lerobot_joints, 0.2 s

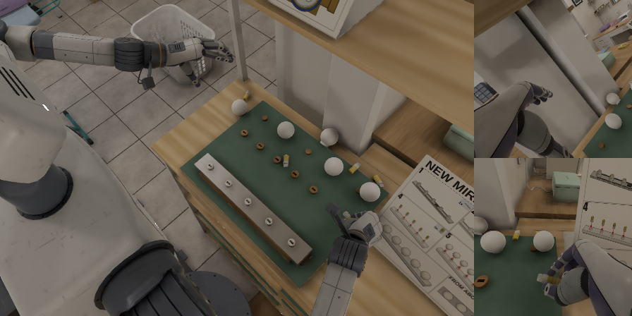R joints 0 35 -18 103 26 -45 55, 529 -232 63, 17 49 -85, 94 -33 0, 4, tips 15 33 125, 16 58 125, 6 44 65, -10 41 59, -21 40 53. L joints 60 86 -78 130 18 -20 64, 505 258 304, 45 -23 -86, -77 38 -51, 96, tips 15 12 123, 21 -106 124, 4 -106 125, -13 -107 122, -28 -104 102. Torso joints 872. Base. Camera 135 -373 1022, 27 45 -85, 74 -67 -12
{"right_j1.pos": 0.5, "right_j2.pos": 34.8, "right_j3.pos": -17.6, "right_j4.pos": 103.1, "right_j5.pos": 26.4, "right_j6.pos": -44.8, "right_j7.pos": 54.6, "right_grip.pos": 4, "right_thumb_x.pos": 15.1, "right_thumb_y.pos": 32.5, "right_thumb_z.pos": 124.5, "right_index_x.pos": 16.2, "right_index_y.pos": 57.7, "right_index_z.pos": 125.3, "right_middle_x.pos": 6.4, "right_middle_y.pos": 44.4, "right_middle_z.pos": 65.4, "right_ring_x.pos": -9.6, "right_ring_y.pos": 40.8, "right_ring_z.pos": 58.5, "right_little_x.pos": -21.4, "right_little_y.pos": 40.2, "right_little_z.pos": 53.1, "left_j1.pos": 59.9, "left_j2.pos": 85.9, "left_j3.pos": -78.4, "left_j4.pos": 129.7, "left_j5.pos": 18.1, "left_j6.pos": -20.2, "left_j7.pos": 64.1, "left_grip.pos": 100, "left_thumb_x.pos": 15.0, "left_thumb_y.pos": 12.0, "left_thumb_z.pos": 123.1, "left_index_x.pos": 21.1, "left_index_y.pos": -105.7, "left_index_z.pos": 124.2, "left_middle_x.pos": 4.0, "left_middle_y.pos": -106.2, "left_middle_z.pos": 125.3, "left_ring_x.pos": -12.5, "left_ring_y.pos": -106.9, "left_ring_z.pos": 121.5, "left_little_x.pos": -28.1, "left_little_y.pos": -104.4, "left_little_z.pos": 102.2, "t1.pos": 872.2, "forward.pos": 0.0, "left.pos": 0.0, "turn_left.pos": 0.0}

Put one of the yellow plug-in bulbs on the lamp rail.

{"right_j1.pos": 0.5, "right_j2.pos": 35.0, "right_j3.pos": -17.9, "right_j4.pos": 103.3, "right_j5.pos": 26.2, "right_j6.pos": -45.0, "right_j7.pos": 54.3, "right_grip.pos": 0, "right_thumb_x.pos": 15.9, "right_thumb_y.pos": 39.4, "right_thumb_z.pos": 122.6, "right_index_x.pos": 17.0, "right_index_y.pos": 50.9, "right_index_z.pos": 123.3, "right_middle_x.pos": 6.3, "right_middle_y.pos": 44.4, "right_middle_z.pos": 65.1, "right_ring_x.pos": -9.7, "right_ring_y.pos": 42.0, "right_ring_z.pos": 58.9, "right_little_x.pos": -21.0, "right_little_y.pos": 40.3, "right_little_z.pos": 53.3, "left_j1.pos": 59.9, "left_j2.pos": 85.9, "left_j3.pos": -78.4, "left_j4.pos": 129.7, "left_j5.pos": 18.1, "left_j6.pos": -20.1, "left_j7.pos": 64.1, "left_grip.pos": 100, "left_thumb_x.pos": 15.0, "left_thumb_y.pos": 12.0, "left_thumb_z.pos": 123.1, "left_index_x.pos": 21.1, "left_index_y.pos": -105.6, "left_index_z.pos": 124.2, "left_middle_x.pos": 4.0, "left_middle_y.pos": -106.2, "left_middle_z.pos": 125.3, "left_ring_x.pos": -12.6, "left_ring_y.pos": -106.9, "left_ring_z.pos": 121.5, "left_little_x.pos": -28.2, "left_little_y.pos": -104.4, "left_little_z.pos": 102.2, "t1.pos": 872.2, "forward.pos": 0.0, "left.pos": 0.1, "turn_left.pos": 0.0}
